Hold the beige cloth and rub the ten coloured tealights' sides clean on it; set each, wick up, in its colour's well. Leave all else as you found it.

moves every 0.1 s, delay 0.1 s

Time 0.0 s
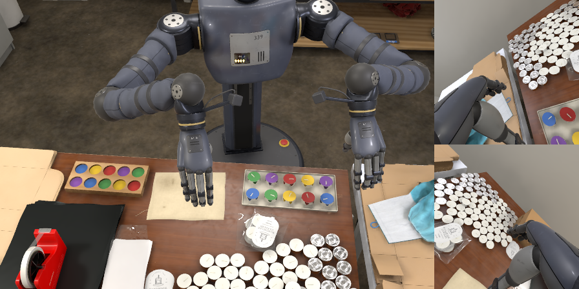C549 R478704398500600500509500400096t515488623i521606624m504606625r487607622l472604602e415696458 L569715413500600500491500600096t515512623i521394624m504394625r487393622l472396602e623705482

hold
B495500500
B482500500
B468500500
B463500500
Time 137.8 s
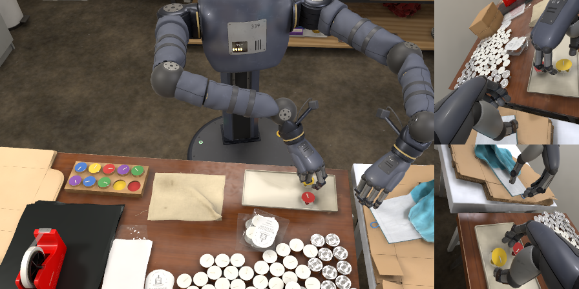C549 R548750432500600500562500421048t515515624i524578626m506578625r490540566l479539560e455682464 L583736407500600500583500556036t515479624i521427625m504427625r487427621l472425609e619698494

R499513500t500505500i500494500m500495500 Lt500495500m500505500r500505500
R500511500t500505500i500494500 Li500503500
Rt500504500i500494500m500495500 Li500503500
Rt500504500m500495500 Lt500496499i500501500
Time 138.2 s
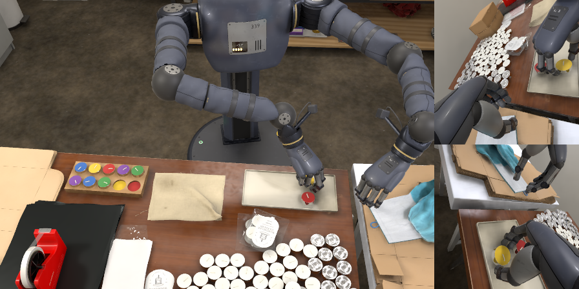C549 R548754432500600500562500421038t515520624i524572626m506574625r490540566l479539560e455684464 L583736407500600500583500556028t515474624i521430625m504432625r487432621l472430609e619698494

Rt500504500 Lt500499500i500501500
Rt500502500i499497500m500499500 Lt500496499m500501500
Rt501508498i499494498m500498499r500501498l500500498 L498500500t501492498i500503499m500502499
Rt501514497i499491498m500495498r500500497l501500497 L486500501t500502500i500501500m500500501
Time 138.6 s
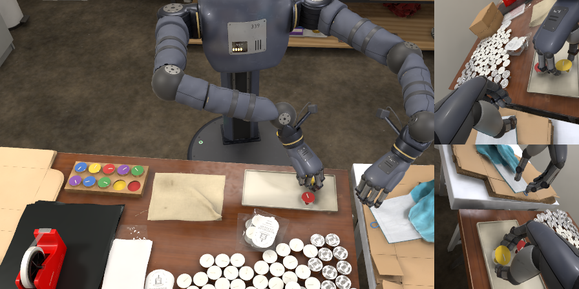C549 R548754432500600500562500421033t515521625i524570626m506570625r490540566l479539560e455684464 L583736407500600500583500556024t515471624i521432625m504433625r487432621l472430609e619698494

R499499500500500501500r500500497 L472501501m500499501
R499493500499500502500t501513497r500500497l501501497 L459501501e491499493
R497485501497500503500r500500497 L451501502i500500501e488497490
R488479501493498506500t502512498m500497499r500500497l501500498 L447501503e485497488
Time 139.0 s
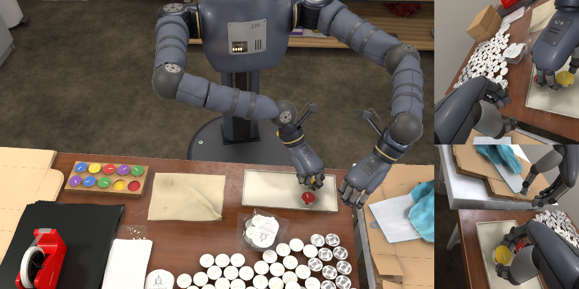C549 R548752432498600499562500421031t515523624i524569626m506568624r490540562l479540556e455683464 L569736407500600500583500556026t515473624i521433625m504432626r487432621l472430609e617698493

R477478499490497509500t502510498r500500497l500500498 L447502503
R465485497489496512500i499493498l500500498e483476505 L447502502
R455494496489496513500t501509498m500498499r500501497l500500498e477479506 L447501501
R450499496489497512500t501508498i499494498l500501498e473485506 L447501502
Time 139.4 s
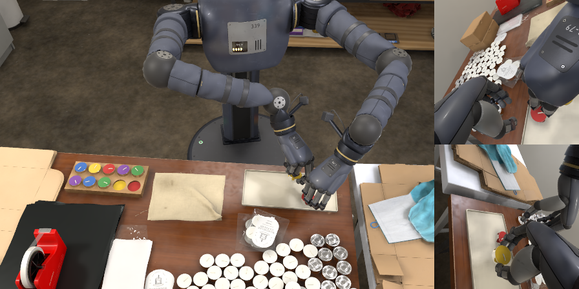C549 R535744430485597484566498425031t515523624i524569626m506569624r490540559l479540553e451674465 L546737408500600500583500556026t515474624i521433626m504432626r487432621l472430609e610697487

R449501496489497512500e470488507 L447502502
R449501496489496512500t501511498i499493499r500501499e471490508 L447501502
R449501496489496512500t502514497i499492498m500496499l500501499e470492509 L447502502500501500500
R449501495489497512500t502515497i498491498r499501499e470493510 L447502502
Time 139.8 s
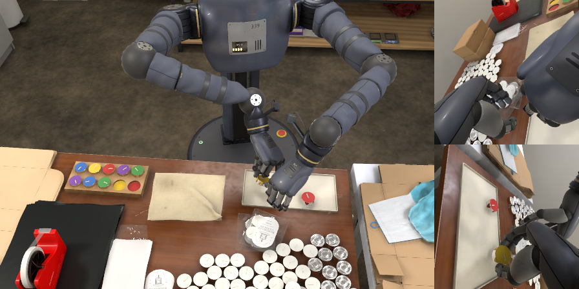C549 R513744427470589466570497429031t515523624i524569625m506569624r490541557l478541552e438669468 L523738408500600501583500555026t515474624i521433626m504432626r487432621l472430609e597696480

R449502495489497512500t502516497i498489498m500494499r499501499e471496510 L447502502
R449502496489496512500t502515497 L448502502
R449502496489496512500e462514512 L448503502
R449503496488497512500t501512497i499491498m500496499r500501500e456525514 L449509502
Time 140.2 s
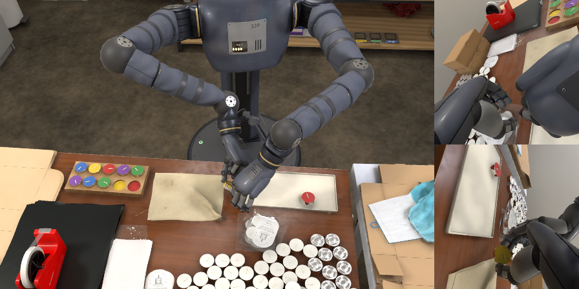C549 R490744424458576450575497434030t515523624i524569626m506568625r490542556l478541551e424667472 L500739409500600501584499555026t515474624i521433626m504432626r487432621l472430609e581695475

R450505496488497512500t501510498i499493498m500497499e456528517 L452516501
R459505496489496512500t501507499i499494499m500498500e465528516 L464527501
R469505497491497511500t501506499m500499500e472527514 L477535501
R483505499493498507500i500495499l500500501e485519508 L490530500
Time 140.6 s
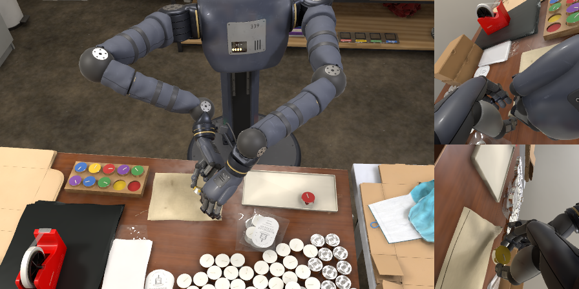C549 R470746422450558436578499438031t515523624i524569626m506568625r490543556l478542551e406678479 L482748409501600501584499555026t515474624i521433626m504432626r487432621l472430609e563698474

R494506500496499504500t501505499m500499499r500500501e495511502 L497521500
R500508500r500499502l501499502e501507498 L500510500
R500511500t501504499i499496499m500500499r500499502e503506497
R500513500t501507499i499495499m500499500e502505497
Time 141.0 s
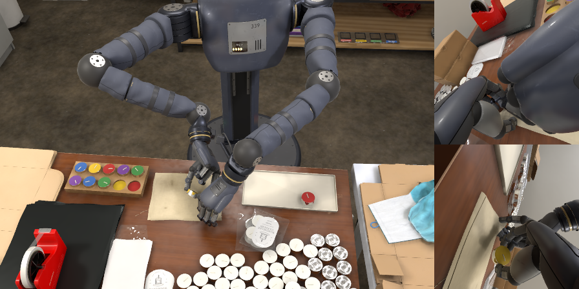C549 R467748421448552432579500439032t515522624i524569626m506568625r490542558l478541552e402684481 L480755409500600501584500555026t515474624i521433626m504433626r487432621l472430609e559703474

R500512500t501510499i499494499m500498500
R500508500t501513497i499492498m500496499r500501499l500501499 Lm500500499
Rt501512498r500501498
Rt502509498i499493498m500497499l500501498
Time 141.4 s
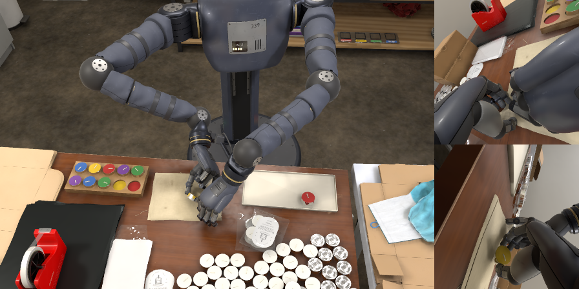C549 R467752421448552432579500439031t514523624i524569626m506569625r490542558l478541552e403687480 L480755409500600500584500555026t515474624i521433626m504433625r487432621l472430609e559703474

Rt502508499i499494499
R498500502t502507499m500498500r500500499 Lt500497501i500505500m500503501r500504500l500504500
R484501515m500499500e479510517 Lt500496501i500506500m500504501r500505500l500505500
R467501528i499495499l500500501e463515534 Lt500495500i500506500m500504500r500505500l500505500
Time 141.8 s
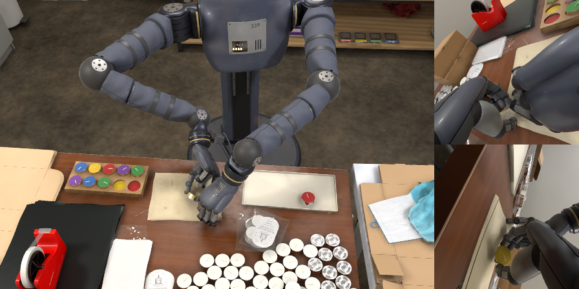C549 R466752422448552432579500439031t515522624i524569626m506568625r490543556l478542551e403687480 L480755409500600500584500555023t515473625i521435626m504434625r487434622l472432609e559703474

R458501534t502506499r500500501e454516547 Lt500494500i500506500m500506500r500505500l500505500
R457500534i499496499e458513554 Lt500494500i500506500m500505500r500505500l500505500
R459500533t501505499r500499502l501499501e461513561 Lt500495500i500506500m500505500r500505500l500505500
R465500528l501499502 Lt500494500i500507500m500505500r500505500l500505500
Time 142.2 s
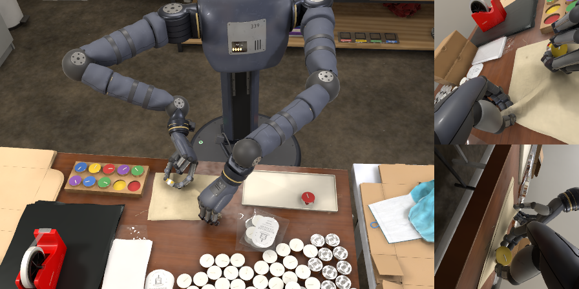C549 R448753436448552432579500439032t516522624i524569626m506569625r490543557l478542552e385693498 L480755409500600500584500555010t515466625i521442626m504440626r487440622l472439609e559703474

R494497504i500496499 Lt500494500i500507500m500505500r500505500l500505500
R527495478t501508499 L501502500t500494500i500508499m500505500r500505500l500505500
R545497463t501509499i500495499m500497499r500501499l500500499 Lt500492500i500508498m500506500r500505500l501505500
R546501463t501509498r500501498l500501498e542498442 Lt500491499i500505499m500506500r500505500l501505500
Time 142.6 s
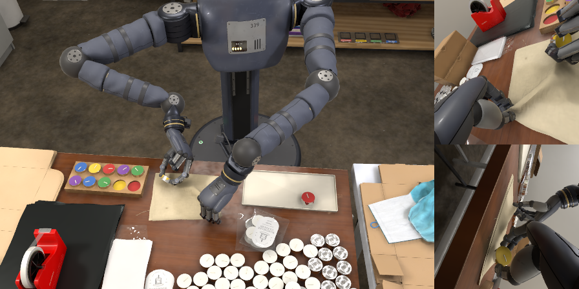C549 R450751435448552432579500439032t516522624i524569626m506569625r490542559l478541554e381695504 L480755409500600500584500555002t515463626i521447626m504446626r487447622l472445609e559703474

R544503465i499494499 Lt500496498m500507499r500505500l500505500
R538503470t500508499 Lt500488496i499508497m500505498r500504500l500504500
R508503494 Lt501481494i499512496m501505497
R474501521 Lt502474492i498514495m501506497
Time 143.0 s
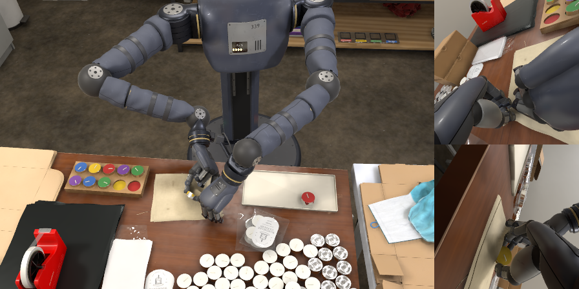C549 R467753422447552432579500439031t516522624i524568626m506569625r490543557l478542552e399695483 L480755409500600500584500555000t515463626i521448626m504449626r487452622l472450609e559703474

R456500535e460498543 Lt502473491i498515494m501507497
R454501537t500507499i499495499r500500501l501499501e460498551
R456501535t500505499i499496499m500498500r500499502l501499502e462500558
R462500531r500499503l501499503e469499556
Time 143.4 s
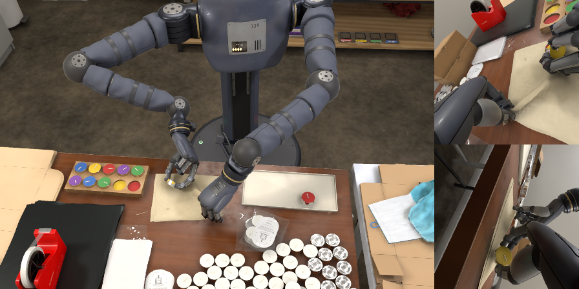C549 R449753436448552432579500439031t515522625i524568626m506569625r490543557l478541552e385695498 L480755409500600500584500555000t515462626i521448626m504449627r487453622l472451609e559703474

R492497506t501504499m500499500r500499503l500499503e494499512
R526495478r500499503e520498462
R545497463r500499503l500499502e537498439
R547500462t500506499m500498499e541500443
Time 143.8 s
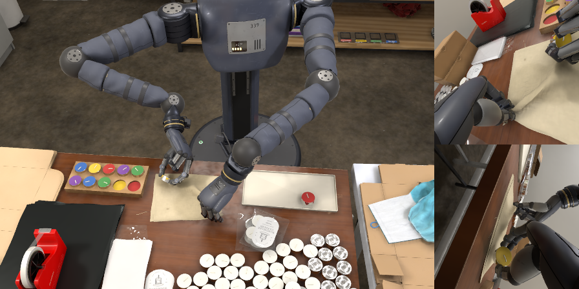C549 R450752435448552432579500439032t515521624i524568626m506569625r490541561l478540555e381695504 L480755409500600500584500555000t515462626i521448626m504449627r487453622l472451609e559703474

R545503464t500508499i500495499m500497499r499500500l501500500e544503450
R538505470r500501498l500501498e538502462
R508503495t501509499
R474501521t501508499r500501498l500501498
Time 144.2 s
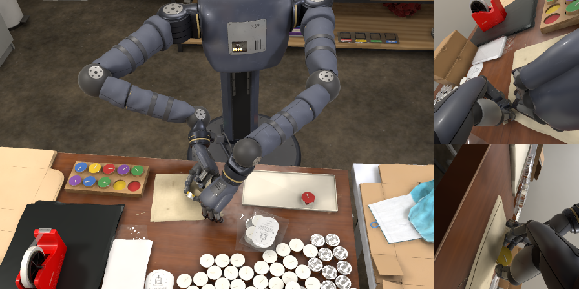C549 R467753422447552432579500439031t514522624i524568626m507569625r490541561l478540555e399695483 L480755409500600500584500555000t515462626i521448626m504449627r487453622l472451609e559703474

R455500535t501507499
R453500537t501506499i499496499m500498499
R455501535502500499500t501505499r500500501l501500501
R458498532505500496500t501504500i499497500m500499500r500499502l501499502
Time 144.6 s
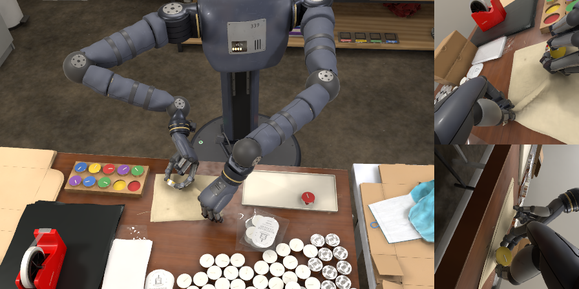C549 R449753436448552432579500439032t514522625i524568626m507569625r490542560l478541554e385695498 L480755409500600500584500555000t515462626i521448626m504449627r487453622l472451609e559703474

R471485519509502492500
R484473504512503489500t501506499i500496499m500498500
R487473494514504487500
R482481491514504487500t500505499i500497499m500499500
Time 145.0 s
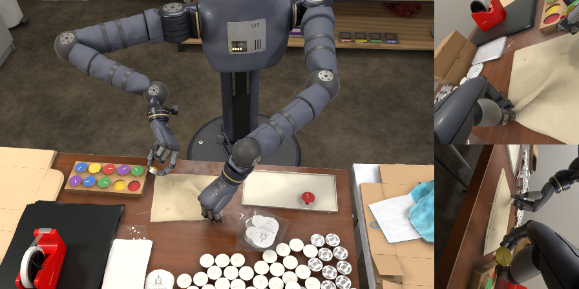C549 R438746442454567442578499437032t515521625i524568626m507569625r490541562l479540556e374693522 L480755409500600500584500555000t515462626i521448626m504449627r487453622l472451609e559703474

R477490491514504486500t500504499r500500501l500500501
R475496492514504486500
R475498491514504487500r500500501l500500501
R475499491514503487500r500500501l500500501
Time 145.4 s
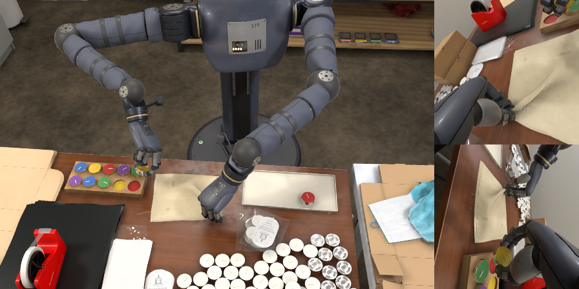C549 R428743439466586461573498432032t514521624i524568626m507569626r490541563l479540556e371692530 L480755409500600500584500555000t515462626i521448626m504449627r487453622l472451609e559703474

R475499491514503486500t501506499i499496499m500498499
R475499491513504486500t501507499m500497499r500500499l500500499
R476501492513504487500r500500498
R476503492514503487500t501508499i499495499r500500497l500501498
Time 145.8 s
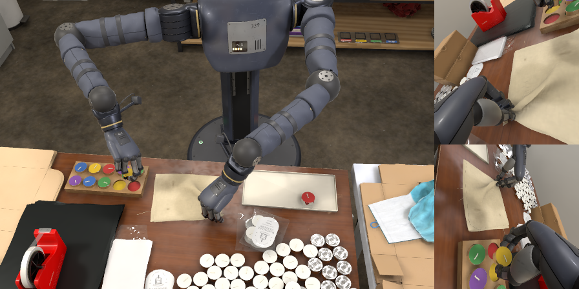C549 R418743436483597481569498428032t514521624i524568626m507568625r490541563l478539557e371692532 L480755409500600500584500555000t515462626i521448626m504449627r487453622l472451609e559703474

R478505492514503487500l501501498
R482507493513504487500r500501498
R490508496508503492500
R497507498t501507499i499496499
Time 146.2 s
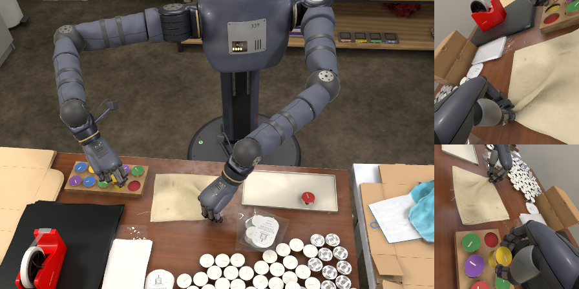C549 R410745434501600501565500424031t515522624i524568626m507568625r490541560l479540554e372691527 L480755409500600500584500555000t515462626i521448626m504449627r487453622l472451609e559703474

R501505500t501506499
Rm500498499r500500501
Rt501505499l500500501
hold
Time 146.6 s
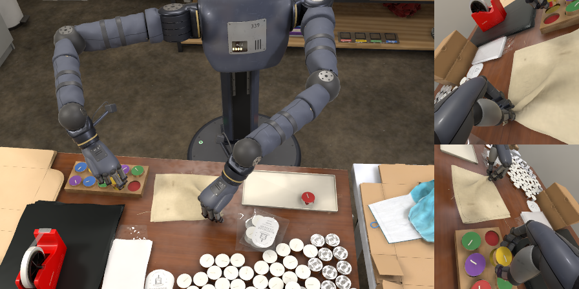C549 R410747434501600501565500424032t515521624i524568626m507568625r490542560l479541554e372691526 L480755409500600500584500555000t515462626i521448626m504449627r487453622l472451609e559703474

Rt501507499
Rt501509499i500495499m500497499
R501499499t501511499r499500498l500500498
R506493499497499503500m500496499r499500497
R513488498494498506500t501509499i499495499m500497499
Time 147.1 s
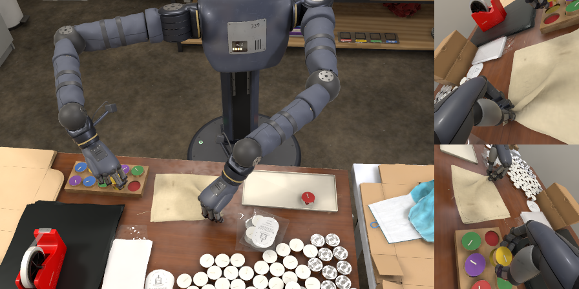C549 R410747434501600501565500424031t515522625i524567626m507568625r490542560l479541555e372691526 L480755409500600500584500555000t515462626i521448626m504449627r487453622l472451609e559703474

R522490497490497510500t501507499i499496499
R530496495488497512500t501505499m500498499r500500501
R538499493487497513500i499497499r500500502l501500501e503493489 Le500502500
R542501492487497513500t500504499m500499500r500500503l501499502
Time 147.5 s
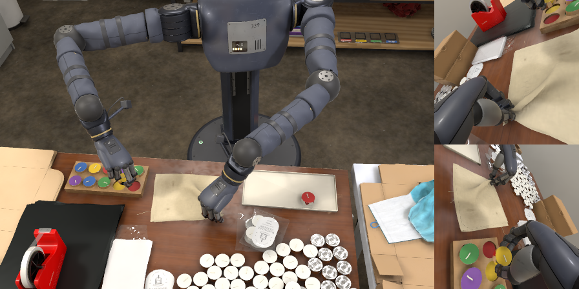C549 R418743432488599488568499426031t515521625i524568626m507568625r490541558l478541553e372691526 L480755409500600500584500555000t515462626i521448626m504449627r487453622l472451609e559703474

R543502492487496513500l501499503
R543504492487496512500r500499502
R543504492487497512500t501507499i500496499m500497499r500500501
R543503492487497513500t501508499r500500499l500500499
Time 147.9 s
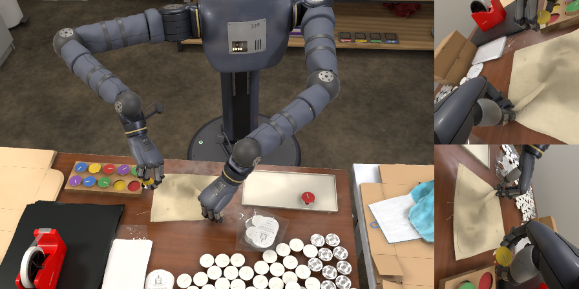C549 R436743428472590468572498431032t515521625i524568625m507569625r490541561l479540556e376687515 L480755409500600500584500555000t515462626i521448626m504449627r487453622l472451609e559703474

R543503491487497513500t501509499r500501498l500501498e523495457
R542503491486497513500i499496499e527497456
R539505492486497513500r500501498e529502458
R535509493487497512500t501506499i499496500r500500499e531507461
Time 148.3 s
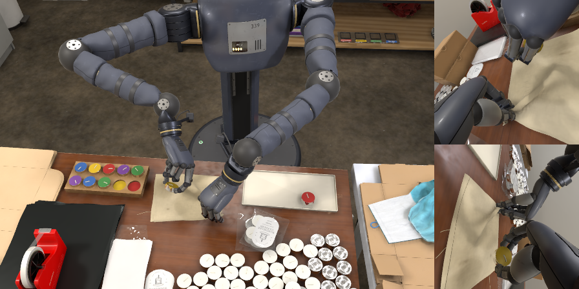C549 R454744424458575450575499434031t515522625i524568625m507568625r490542560l478540554e386686497 L480755409500600500584500555000t515462626i521448626m504449627r487453622l472451609e559703474

R528515494488497512500t501505499m499498500e529512467
R522519496489497511500r500499501l501500501e527516473
R513519498492498507500t500504499i499497499r500499502e517515483
R505515499495498504500m500499499r500499503l500499502e509509491
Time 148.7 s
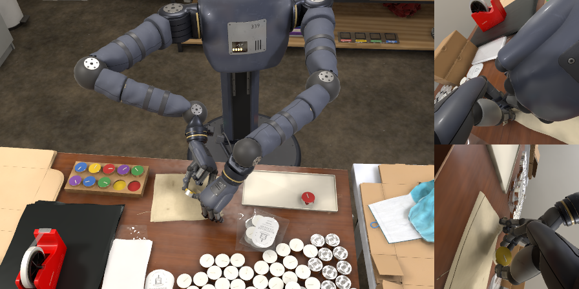C549 R466749422449556435578500438032t515521625i524568626m506568625r490541560l479540554e399691483 L480755409500600500584500555000t515462626i521448626m504449627r487453622l472451609e559703474

R500508500i500497499l500499502e504504498
R500503500r500500502e500502500
Rt501508499i500495499m500498500
Rt501510499i499494499m500497500r500501498l500501499
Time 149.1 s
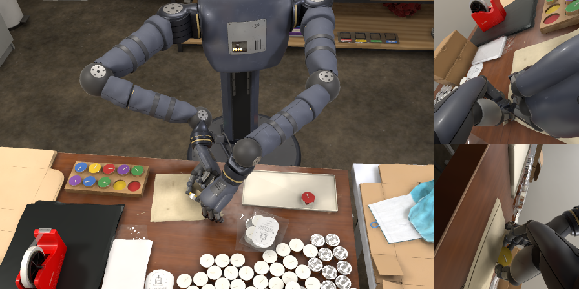C549 R468753421448551432579500439032t515521624i524568626m506569625r490540563l478539557e401693481 L480755409500600500584500555000t515462626i521448626m504449627r487453622l472451609e559703474

R497500502l501501498
R482501514t501509499i499495499r500500497l501501498
R466501527t501507499r500501498l500500498
R458501533t501506499r500500499l500500499
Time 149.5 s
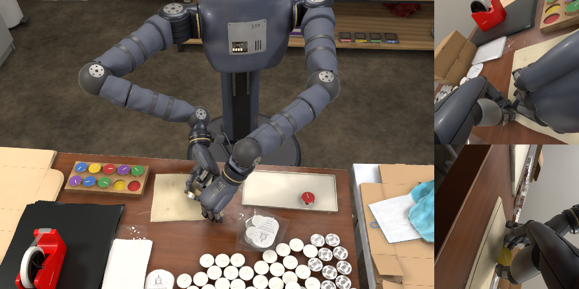C549 R465753424448552432579500439031t514522625i524568626m506569626r490541561l479540555e398693484 L480755409500600500584500555000t515462626i521448626m504449627r487453622l472451609e559703474

R457501533t501505499i500496499m500498499e462499548
R458501533503500499500r500499502l501500502e465500556
R461498530505501496500t501505499e466503565
R472485517509502492500r500500503l500499502
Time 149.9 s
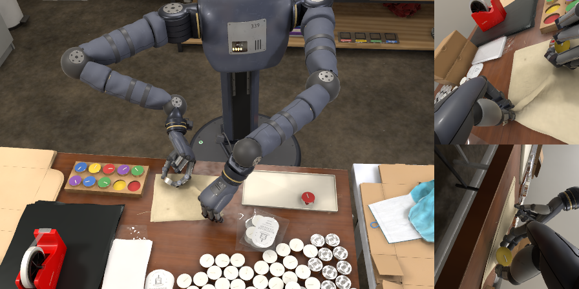C549 R447753438448553433580500439032t514521625i524567626m506569625r490541560l479540554e381694505 L480755409500600500584500555000t515462626i521448626m504449627r487453622l472451609e559703474

R484472503512503489500t501504500m500498500l500499502
R487472494514504487500r500500502
R482481492514504487500
R477490491514503487500t500504499
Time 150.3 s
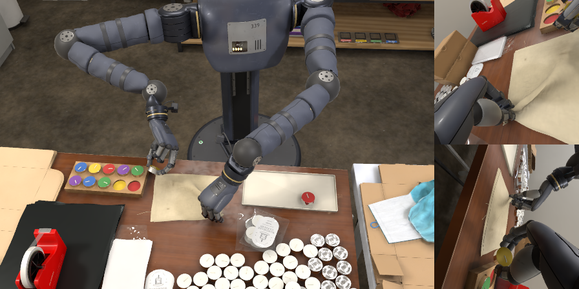C549 R437745442455570445577499436032t515521625i525567626m506569626r490541563l479539557e373692524 L480755409500600500584500555000t515462626i521448626m504449627r487453622l472451609e559703474

R475496491514503486500i499498500l500500501
R475498491514504486500
R475499491514504487500r500500501
R475499491514504487500
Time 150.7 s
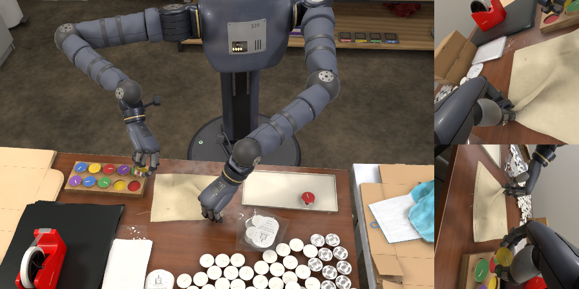C549 R427743439469588463573498432032t515521625i524567626m506569626r490541564l479539558e371692531 L480755409500600500584500555000t515462626i521448626m504449627r487453622l472451609e559703474

R475499492514504487500
R476500492514503486500
R476502491514503486500
R478506492514504487500
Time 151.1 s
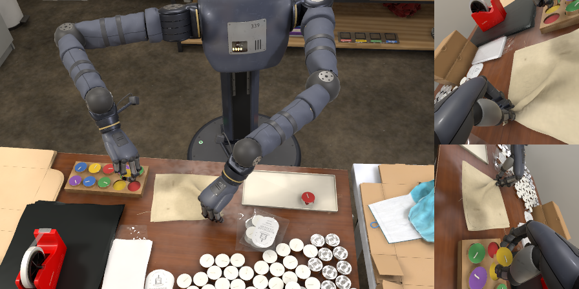C549 R417743436485598484569499428032t515521625i524567626m506569626r490541565l479539558e371692530 L480755409500600500584500555000t515462626i521448626m504449627r487453622l472451609e559703474

R482509493514504488500
R490509496510502491500
R497508498505501495500
hold
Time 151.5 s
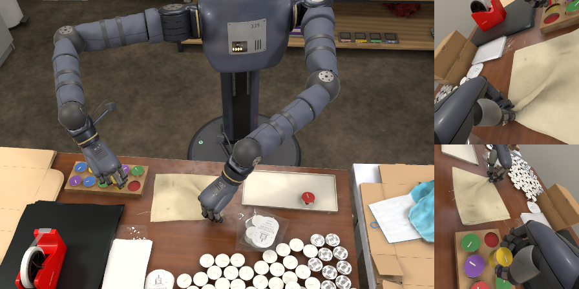C549 R410746433502600503566501425032t515521625i524567626m506569626r490541565l479539558e373691525 L480755409500600500584500555000t515462627i521448626m504449626r487453622l472451609e559703474

hold
hold
R500504500501500497500 Lt502477492i499512496m500505497r500498500l500498500
R500507500501500495500 L500501500t501490496i500501498m500496498r500492500l500494500
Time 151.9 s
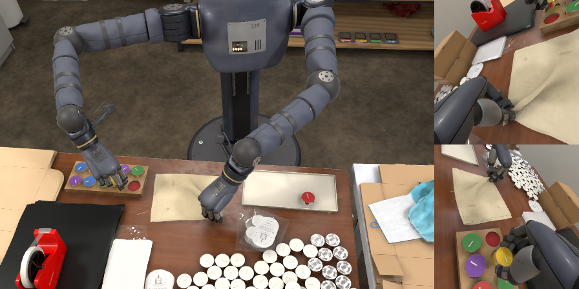C549 R410747434504600505565501424032t515521625i524567626m506569626r490541565l479539558e373691524 L480755409500600500584500555000t515462626i521448626m504449627r487453622l472451609e559703474

R500508500 Lt500506498i500489500m500485500r499480502l499485501
R500507500500500499500 L500501500t500512498i499485500m500485500r500485500l500483500
R501505500 Lt500514498i499485499m500488499r501492499l500488500
R501503500 Lt500509499i499487499m500494499r501495499l501493499
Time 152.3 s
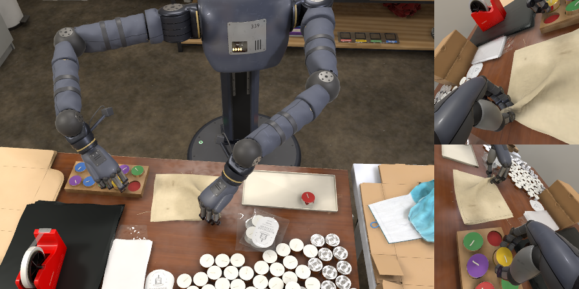C549 R410750434508599506565499424032t515521625i524567626m506569626r490541565l479539558e373691524 L480755409500600501584500555012t515466625i521441625m504437626r487437623l472438610e559703474

R500502500 Lt500503500i499491499m500498500l500496500
hold
Lt500498500i500495500r500501500l500501500
Lt501491498i501503500m500501499
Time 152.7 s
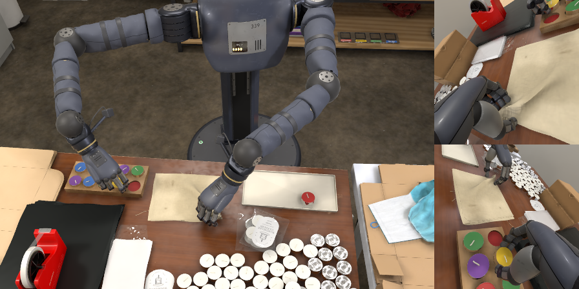C549 R410751433508599506565499424032t515521625i524567626m506569626r490541565l479539558e373691524 L480755409500600501584500555029t515474624i520428624m504432625r488432622l472430609e559704474

Lt501485497i501508500m500503499
Lt501485496i500510499m500504498
Lt501489497r500501500l500501500
Lt500497500m500502500r500503500l500503500
